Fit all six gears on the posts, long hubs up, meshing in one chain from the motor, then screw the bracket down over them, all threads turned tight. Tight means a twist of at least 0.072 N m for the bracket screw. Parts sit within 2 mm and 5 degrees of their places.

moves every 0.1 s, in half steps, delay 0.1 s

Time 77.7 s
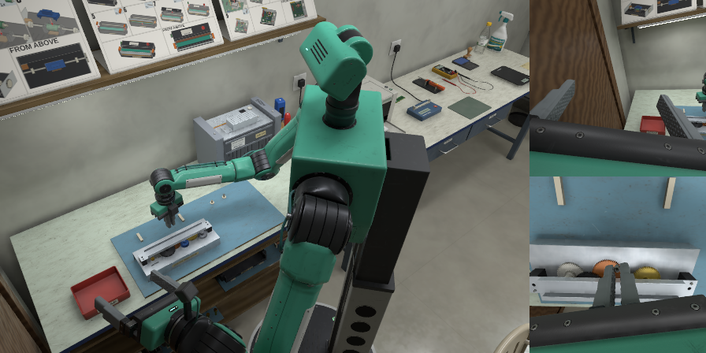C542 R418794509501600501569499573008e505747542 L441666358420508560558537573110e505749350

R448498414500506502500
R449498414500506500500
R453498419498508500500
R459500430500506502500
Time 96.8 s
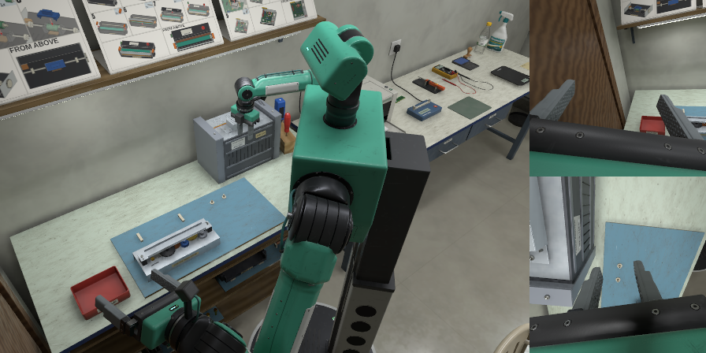C542 R488752598500600501575501434042e579693611 L441666359420508560558538572110e505749350

R546500591500560500500e541540470
R543500592502562500503
R543500592502562498500
R544498590502562498503
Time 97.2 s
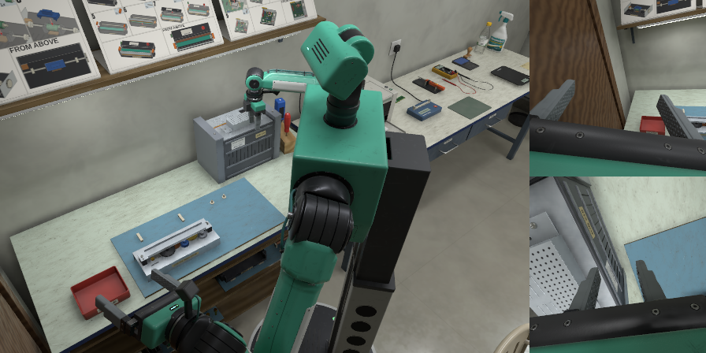C542 R496752618500600501539501408048e589701605 L441666359420508560558538572110e505749350

R544498590502562500500
R544500590502562500503
R544500590500560500500
R542498590500560500503
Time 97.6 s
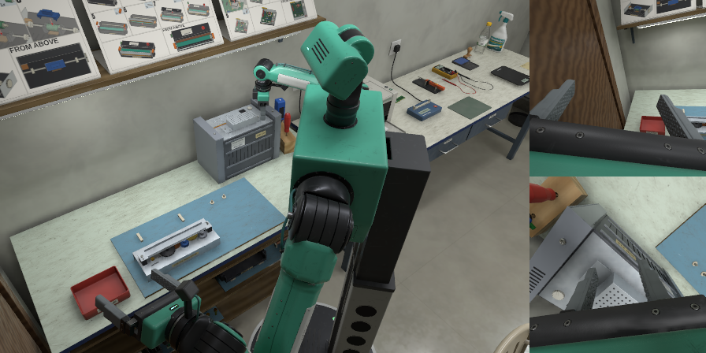C542 R505752638500600501494501400054e592706601 L441666359420508560558538572110e505749350

R542498590502562500500
R542500590502562500503
R542500588502560500500e482494511
R542498590502560500503e479488515
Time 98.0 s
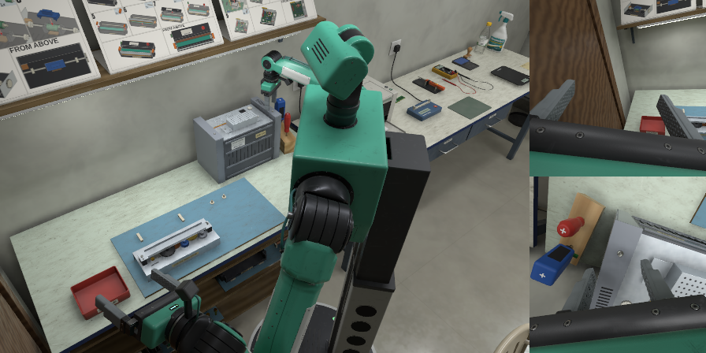C542 R514752658500600501450501413060e590707602 L441666359420508560558538572110e505749350

R542498590502560500500e473486518
R542500590502560500500e468484519
R539512584502554500500
R534526573502546500500
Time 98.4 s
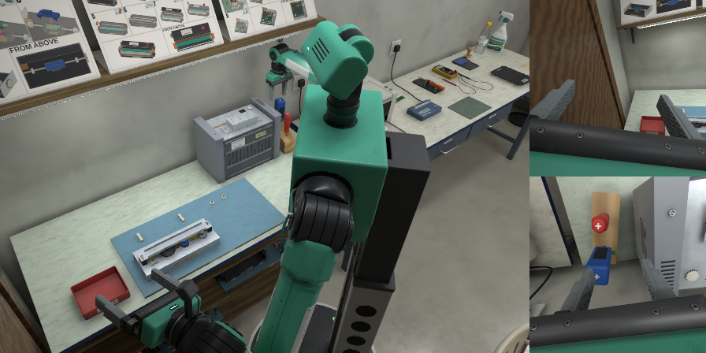C542 R523753677500600501418501443063e584704605 L441666359420508560558538572110e505749350

R524536553502530500500
R513536531502514500503
R506524511
hold
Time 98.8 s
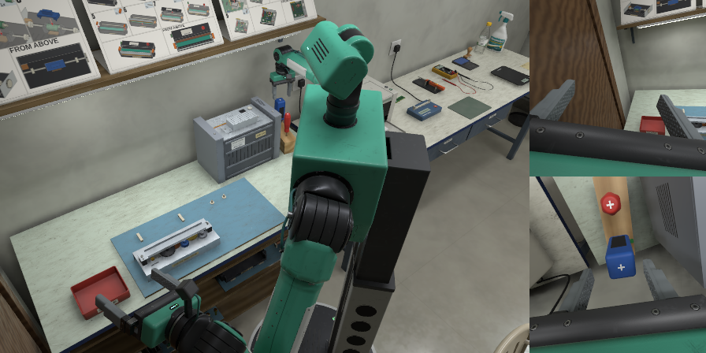C542 R527760688500600501408500460066e577703608 L441666359420508560558538572110e505749350

R502500498
hold
R500498498
hold
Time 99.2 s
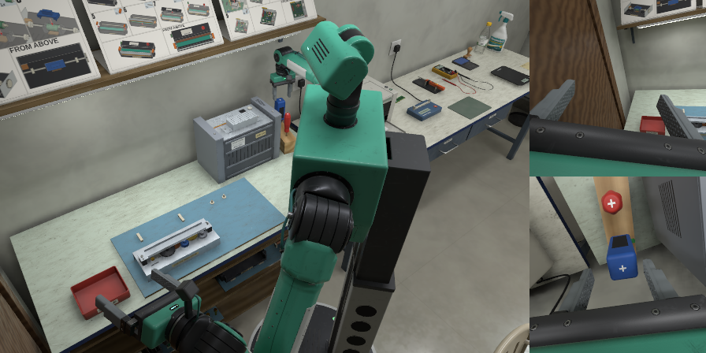C542 R527761688500600501409501459066e577703608 L441666359420508560558538572110e505749350

hold
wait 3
R501496496
hold
hold
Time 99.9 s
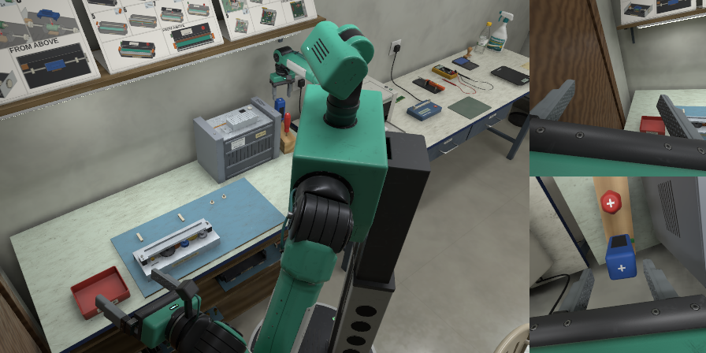C542 R527761688500600501409501459066e577703608 L441666359420508560558538572110e505749350

R496514497500502500500
R494534497
R494550497500502500500
R496560497
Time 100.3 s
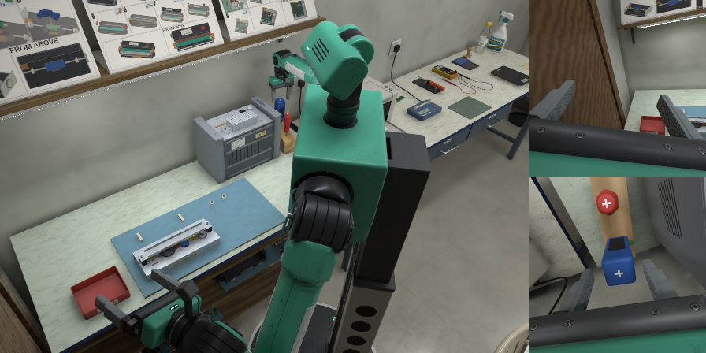C542 R526766688500600501408501460066e575704608 L441666359420508560558538572110e505749350

R498564498
R501562496500500500500
R503552496
R502538498
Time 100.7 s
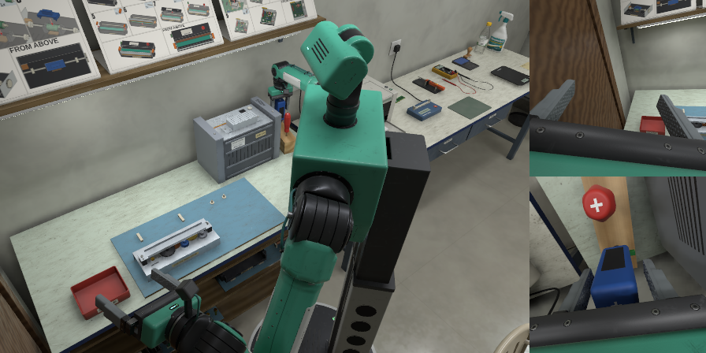C542 R526780688500600501408501461066e570709606 L441666359420508560558538572110e505749350

R500520498
hold
hold
R502496498500500500460
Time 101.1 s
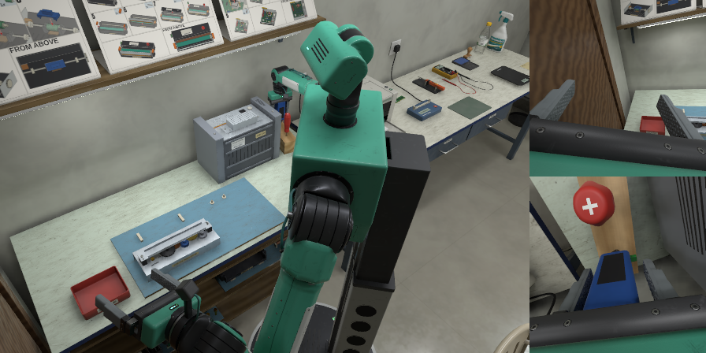C542 R526784688500600501408501461066e567711605 L441666359420508560558538572110e505749350

R502498498500500500460
R502498498500500500460
R501496496502500500460
R501494496500500500490
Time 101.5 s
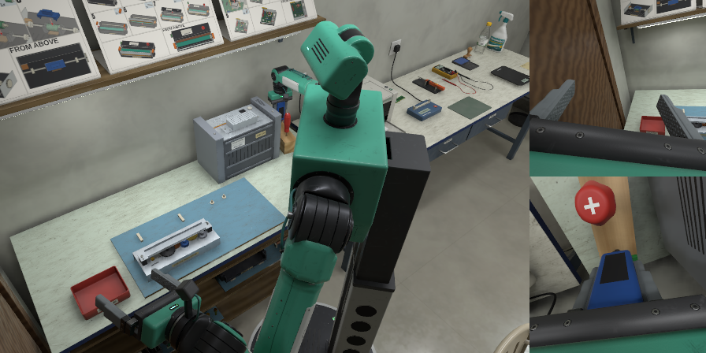C542 R526784688501600501408501461042e567711606 L441666359420508560558538572110e505749350

R500476498500500502490
R500456498500500502490
R502438498
R503434496
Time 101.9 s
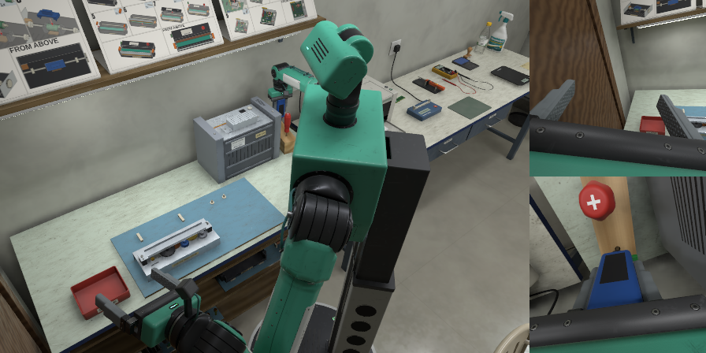C542 R526779688500600501408501461042e569710606 L441666359420508560558538572110e505749350

R502432498
R506436499e521472510
R529448497
R556462493
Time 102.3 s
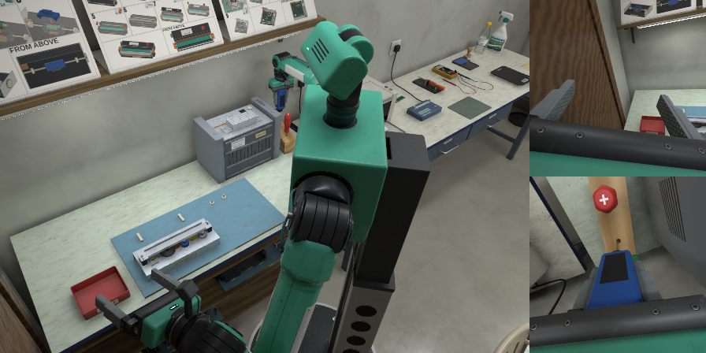C542 R528765688500600501408501461042e577704607 L440666359420508560558538572110e505749350

R574480482
R578490471
R572494457
R562494446
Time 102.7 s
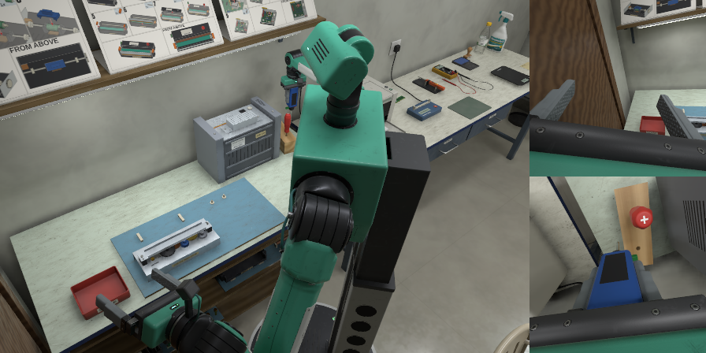C542 R541763684500600501408500461042e587706603 L441666359420508560558538572110e505749350

R546496431
R529496422
R514494417500502500500
R502496413
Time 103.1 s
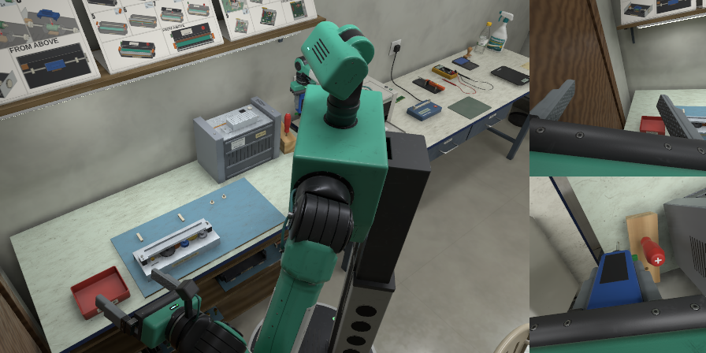C542 R550762669500600501408501461042e602712593 L441666359420508560558538572110e505749350

R492498414e538520456
R482496414498496500500
R463496417498492500500
R449496418498490500500
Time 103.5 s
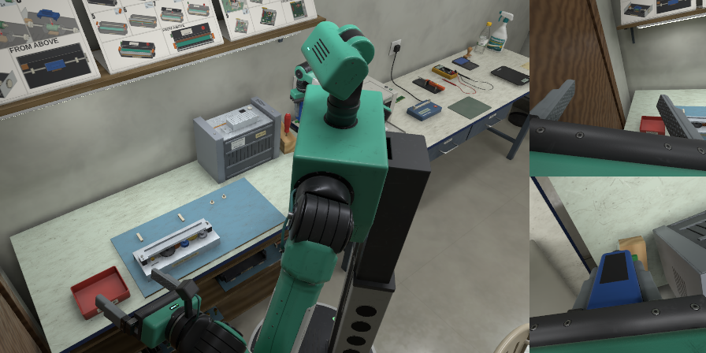C542 R548762652501600501409501459042e610716583 L441666359420508560558538572110e505749350

R436496422500488502500
R428496423500486502500 L498502498500500500489
R422496424498484502500 L483510495504502499500
R415494425498482500500 L461520493509506497481
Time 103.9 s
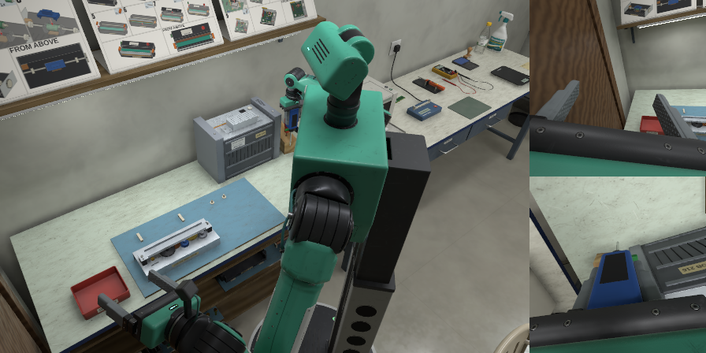C542 R533762633501600501413501450042e609720580 L439667359420508560558537573099e505749351

R411494426498480500500 L436534495513508494500
R411494426500480502500e463500528 L421548501515510492482
R411494426500480502500 L415558510513510492500
R413494427498480502500 L416560518512510492484e479508539
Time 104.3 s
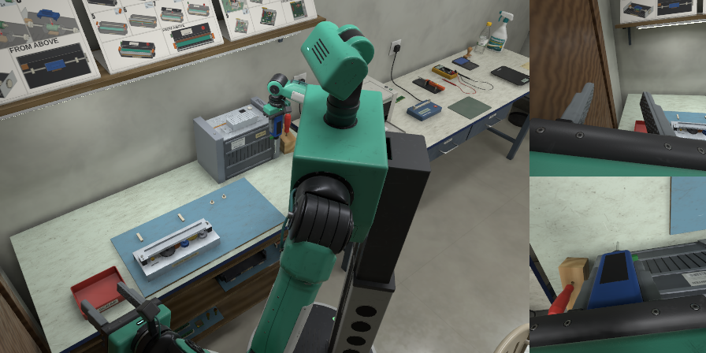C542 R514761618501600502421502438042e601721586 L423677359425505566565526571062e502751357

R413492427498482502500e448472554 L420564527510510489500e479508539
R413494427500482502500e441464559 L423566536510510491485
R413494427500480502500 L428566543508510491500
R413494425498480502500 L431568547506510491486
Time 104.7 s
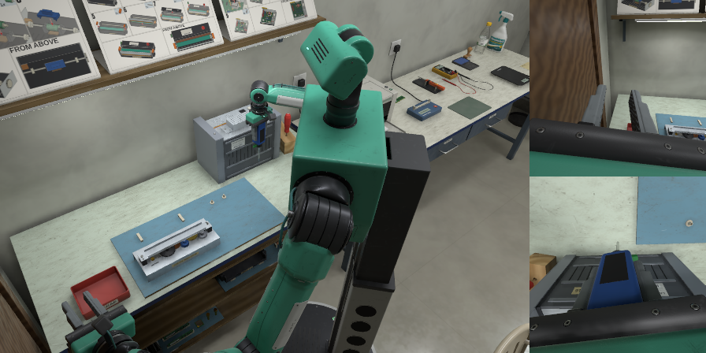C542 R496761603501600502431502428042e589716596 L406691367431505572572517567031e498752365

R413492425498480502500 L436568552504510490500
R413492427498480502500 L441570559502512490490
R411492426500480502500 L447568564502512490500
R411492424500482502500e393516506 L452566569501510492495
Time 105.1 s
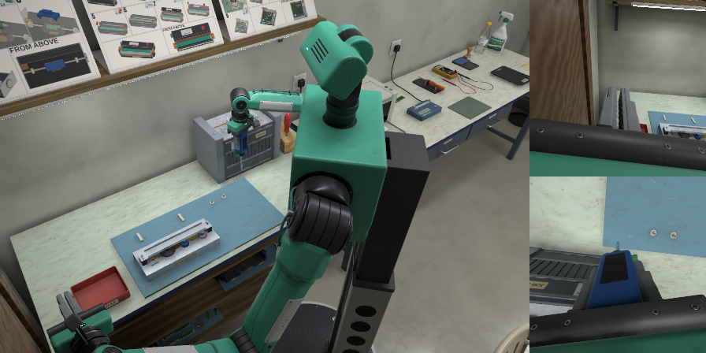C542 R480760589501600501440502420042e574718600 L394704378437508578578511562004e496753370

R413490425500482502500e392514500 L456568572499510492500
R413490427500480502500e391510496 L461566575497512491500
R413492427500480502500e389516485 L464566579497512491500
R415492427500482500500e389508483 L468564582497512491500
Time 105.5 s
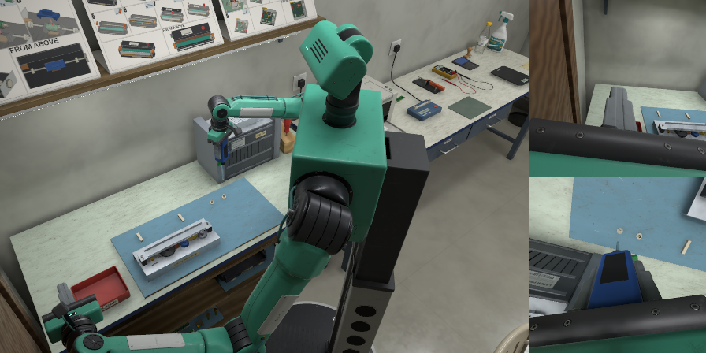C542 R460760572501600502453502412042e546722599 L383721396446513583584505554000e491753378

R415492427500482500500e391512472 L474564585497512493500
R415490427500480502500e394506468 L480562586497512493500
R417492427500480502500e396498466 L485562589497514493500
R417492427500482502500e397500458 L487560589495514493500
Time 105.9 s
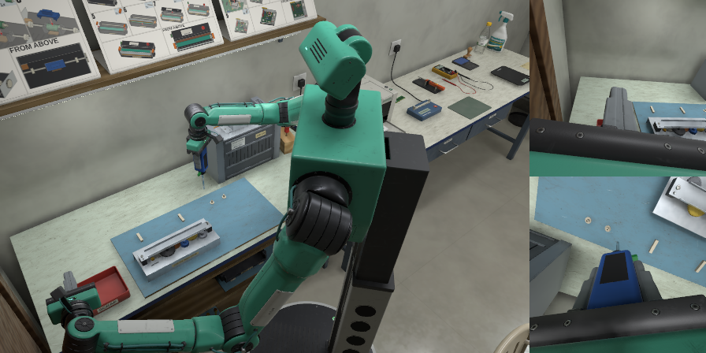C542 R443759558501600501465502406042e530724594 L378734412454517587588502547000e489753384

R417492427500482500500 L491558590495514495500
R417492427500480500500 L495558592495512495500
R417490427500482502500 L501556593495512495500
R417492427500482502500 L504554594492514497500
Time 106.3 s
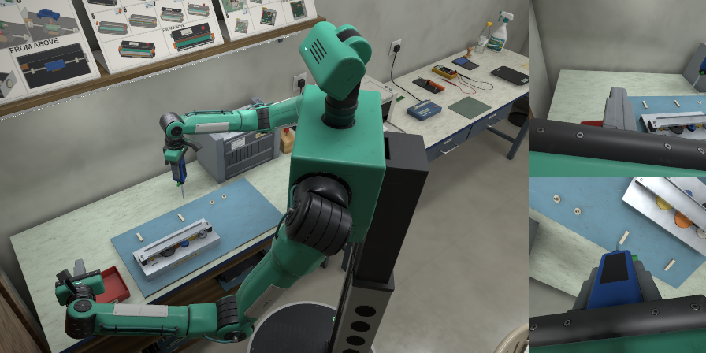C542 R423759541501600501479501402042e504724580 L375749435465522591593499536000e486752394

R417492427500482502500 L506552596492514497500
R417492429500482502500 L508552597492514497500
R417492429500480502500 L512550597492514497500
R419492430500480502500 L516546598492514499500
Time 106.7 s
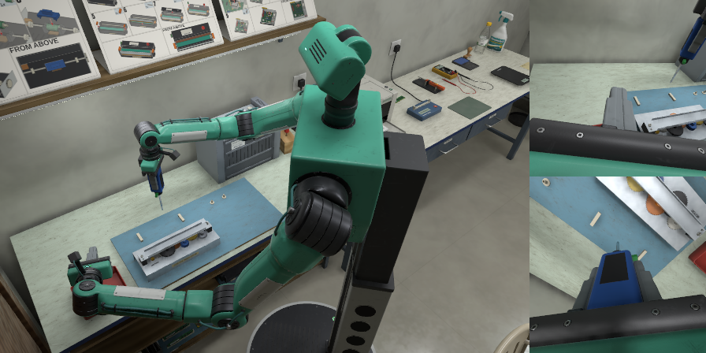C542 R407758528501600501491501400042e491722569 L376759453474527593596499527000e483751400

R419492428500482502500 L518542598492512499500
R419492428500482502500 L517534594492512499500
R421492430502482502500 L514528587494510501500
R425494437502484502500 L511520577496506501500
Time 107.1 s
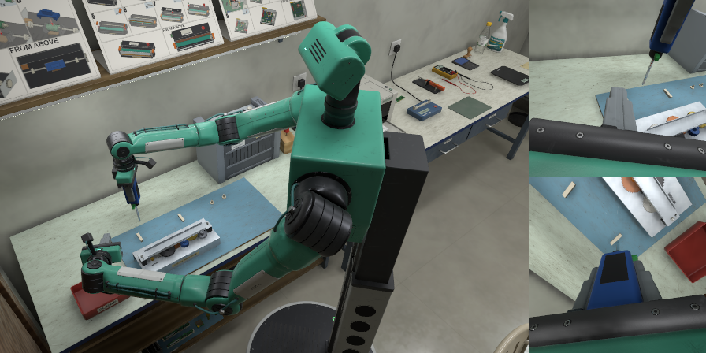C542 R389757512501600501506501400042e475715551 L379768474483532593598499518000e480748409

R445498452500488502500 L508510562496504499500
R467502470500492502500 L505502545498502500500
R486504487 L504498525
hold
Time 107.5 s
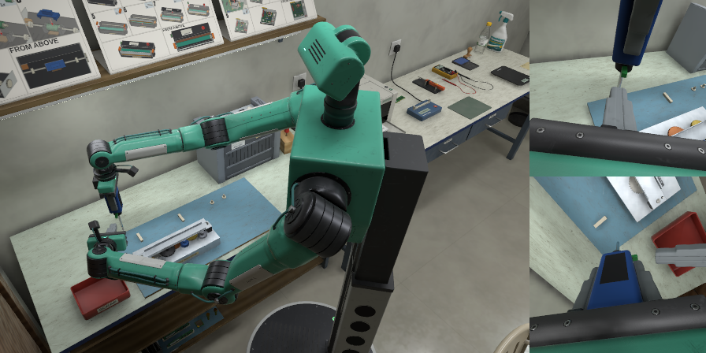C542 R378758503501600501514501401042e466706536 L379771487486534593599499515000e478745415

R504496501500500500500
hold
hold
hold
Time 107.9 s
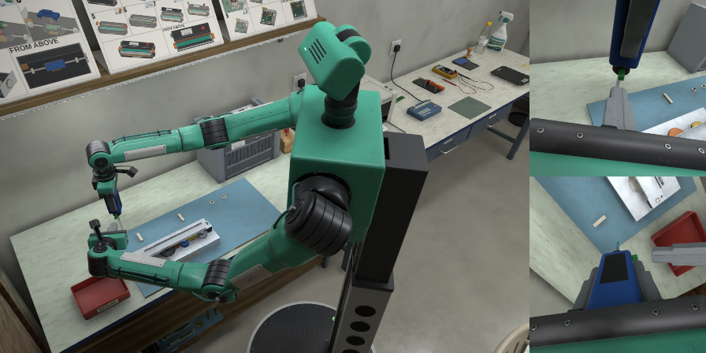C542 R378758503501600501514501401042e465706535 L379771487486534593599499516000e478745416

R504496501
R506496503 L504496501
L504494499
hold
R504496501
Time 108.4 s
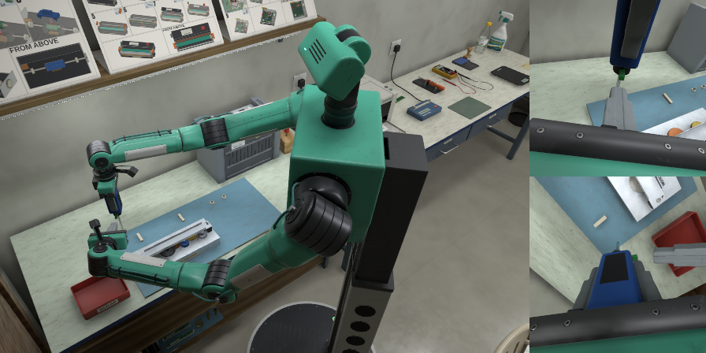C542 R378758504501600501514501401042e465706535 L379771487486534593599499516000e478745416

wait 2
L504498513
L504498525500502502500
L503498529
L504498527
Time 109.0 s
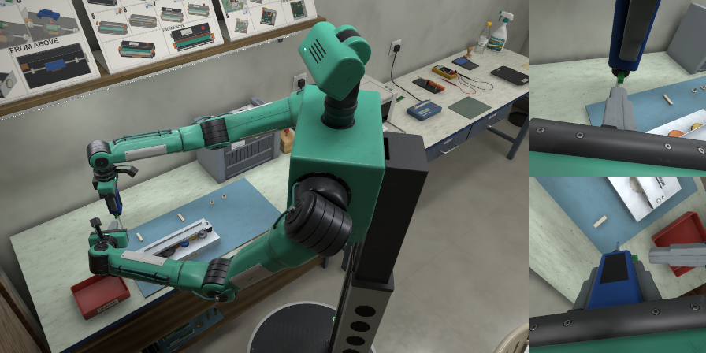C542 R378759504501600501514501401042e466706535 L379771489486534593599500515000e478744417

L502498523
L501498516
L500496514
L502496514
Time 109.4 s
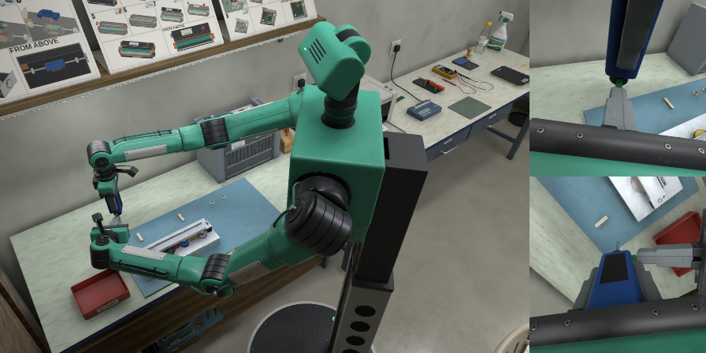C542 R378759504501600502513502401042e466706535 L379771494486534593599500515000e477743420

hold
L504498501
L503496480
L501494458502498498500
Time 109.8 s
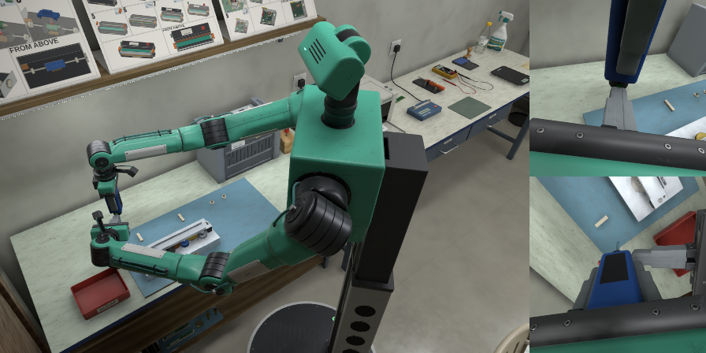C542 R378759504501600502513502401042e466706535 L379771495486534593599500515000e476742420

L497488435502496498500
R505494497500498500500 L493478422504494499500
R512490490500488500500 L491470411506490499500
R521486481500476500500 L488464405508488501500
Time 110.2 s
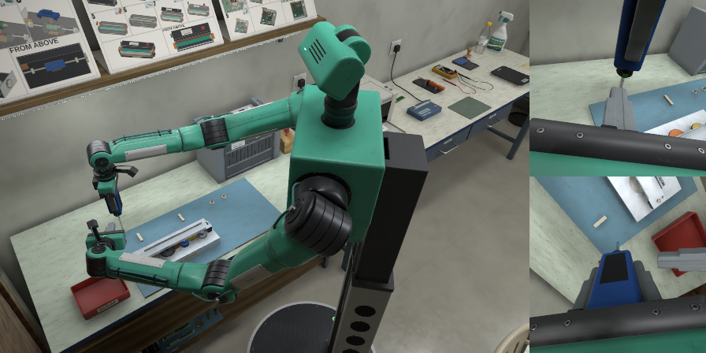C542 R378758503501600501514501401042e466706535 L378769483484532593598499517000e478745414

R531488473500462500500 L486456400508488501500
R536492466500450500500 L486454400508488501500
R541496460500444500500e507506509 L488452401508486501500
R543498461500442500500 L492450401508486501500
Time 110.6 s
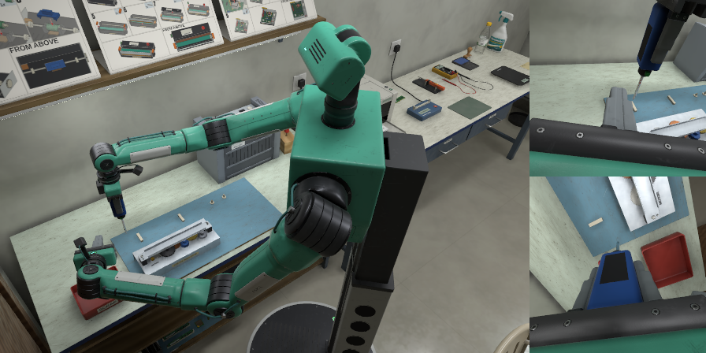C542 R383757498500600501540501408042e467709538 L375760462475527593596498526000e481749406

R543496461500442500500 L495446400508486503500
R541496458500442500500 L498446402508486503500
R541494460500442500500 L502444403508486503500
R541498462500446498500 L504442403507488505500
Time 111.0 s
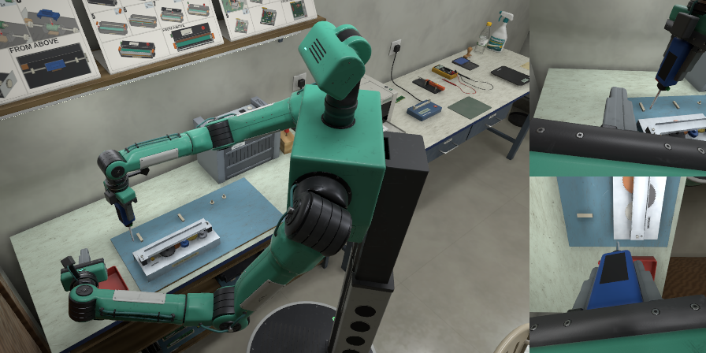C542 R392757489500600501575501434042e469711540 L373749441465522591593498537000e484751397

R534502469500458498500 L508442406505488505500
R524508478498472500500 L512440407505486505500
R514510488498486500500 L518440408505486507500
R506510499 L521438410505488507500
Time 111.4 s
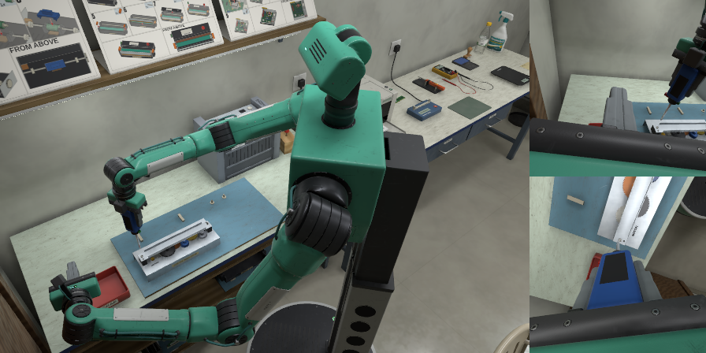C542 R398758482500600501592501461042e470712540 L375737420455517588589500546000e487752389

L525436413503488507500e507500473
L529436414503488507500
L534436417503488507500
L538432419503488509510
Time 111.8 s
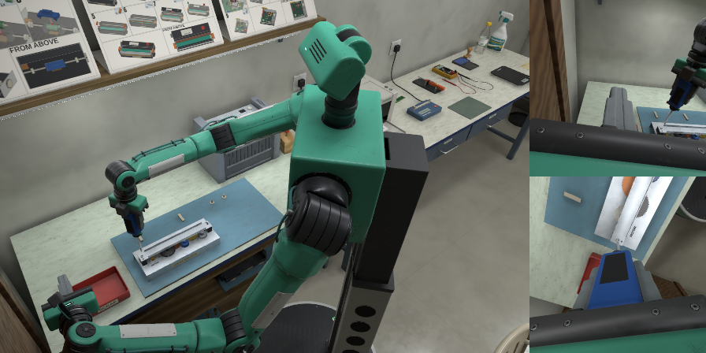C542 R399760482500600501593500463042e471713540 L380722398445512583584503555000e491753380

L544430422503488509500
R504496501 L547432425501488508515
L552432430498490510500
L556430434498490510514
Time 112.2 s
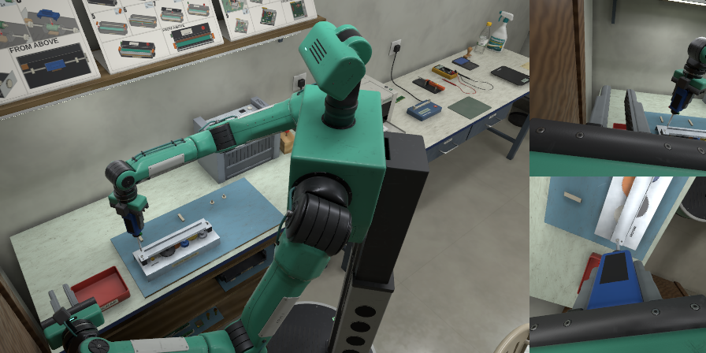C542 R399760482500600501593500462042e471713540 L388710383438508578579507561023e494753374

L561430437498490510500e509498471
L565430442496490510514e509496471
L569430449494490509500e511494469
L575430454494490509515
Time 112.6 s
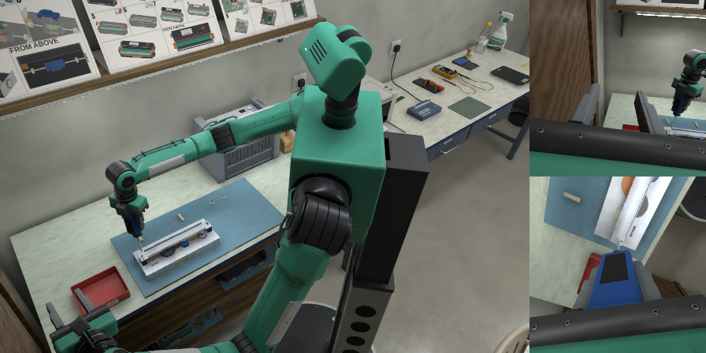C542 R399760482500600501593500462042e471713540 L402693368431505573572515567051e498752366

L580432461494490511500
L583432467492490511518
L585434476488490510500
L588436482486492510517e510490465
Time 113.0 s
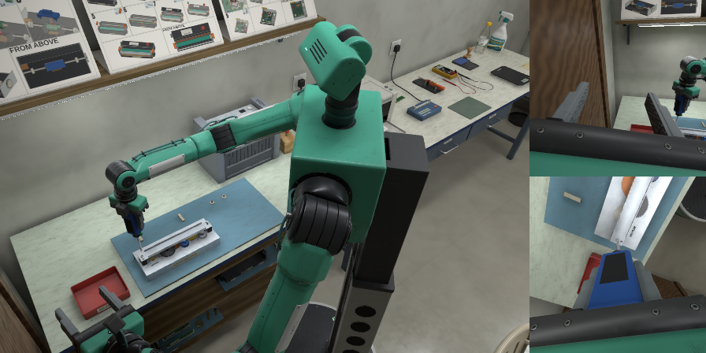C542 R399760482500600501593500462042e471713540 L417681361426504567566522572084e501752360

L590442493487492508500e510490467
L585450502487492508509e511488469
L568462505487494506500e511490473
L547476508489496504500e505492481
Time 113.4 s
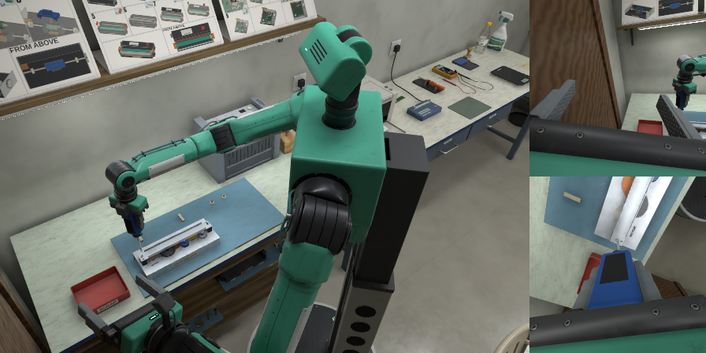C542 R399760482500600501593500462042e471713540 L437668358421506561559535573110e505749351

L525488506e502496490
L510494504e498498498
hold
L504498503
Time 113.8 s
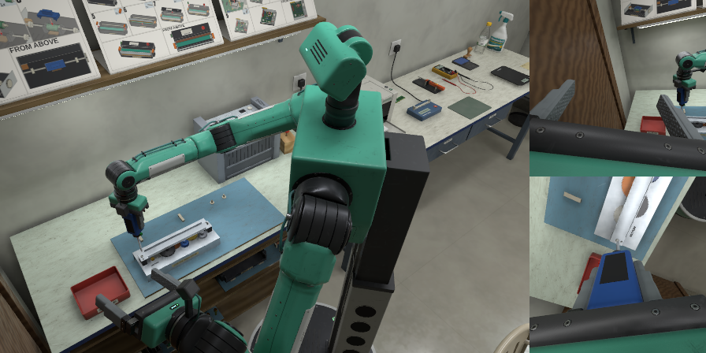C542 R399760482500600501593500462042e470713540 L441666359420508559558538572110e505748350

hold
hold
L506498503
L505498505
hold
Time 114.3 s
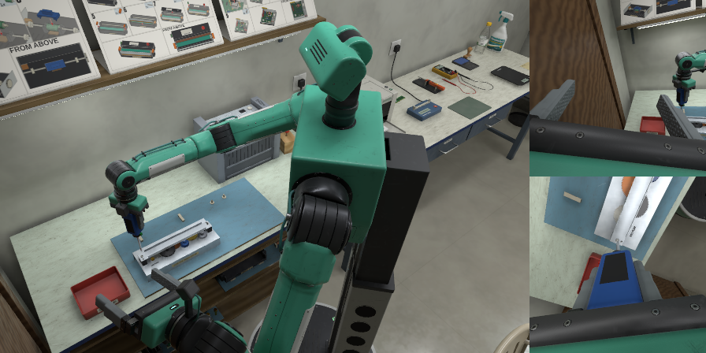C542 R399760482500600501593500462042e471713540 L441666359420508560558538572110e506749350

hold
hold
R500498500
R498504498
R498508498
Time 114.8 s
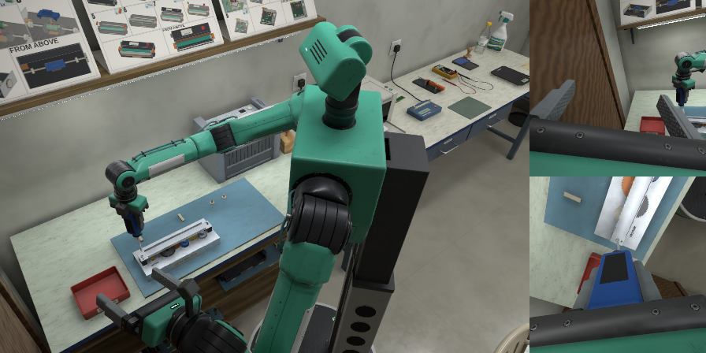C542 R399760482500600501593500462042e470713540 L441666360420508560558538572110e506749350

R500510500
R502510502
R502510500500502502500
R504508501
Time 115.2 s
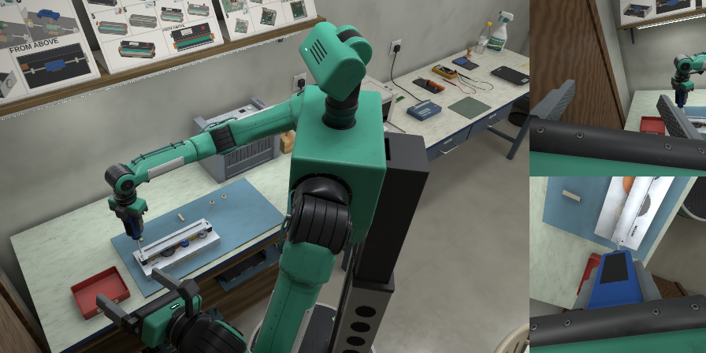C542 R398764481500600501593500462042e471714539 L441666360420508560558538572110e506749350

R504508501
R504510503
R502512502500502500500
R502512502
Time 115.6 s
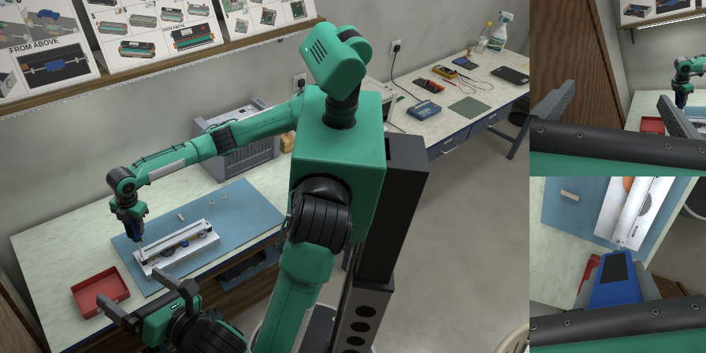C542 R398766481500600501592500462042e471715538 L441666360420508560558538572110e506749350

R502514502
hold
R502514502500502500500
hold
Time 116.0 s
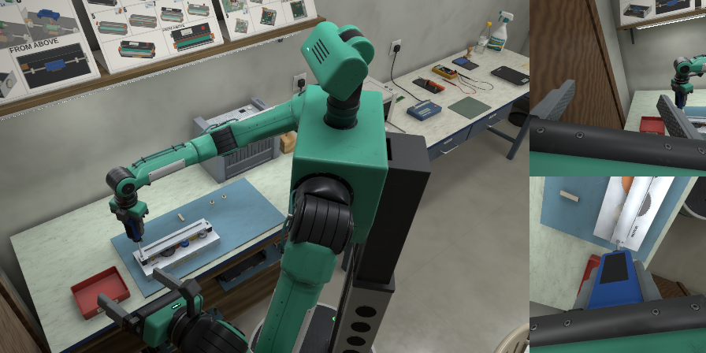C542 R398766481500600501592500461042e471715538 L441666360420508560558538572110e506749350

hold
hold
R503514505500502502500
hold
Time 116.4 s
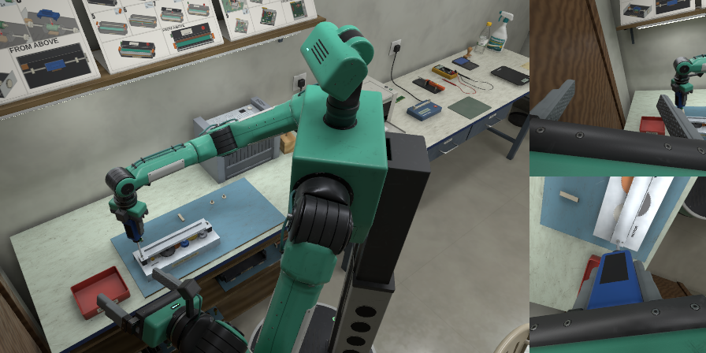C542 R398766481501600501592500460042e471715537 L441666360420508560558538572110e506749350

hold
R502514502500502502500
hold
R504514503500502502500
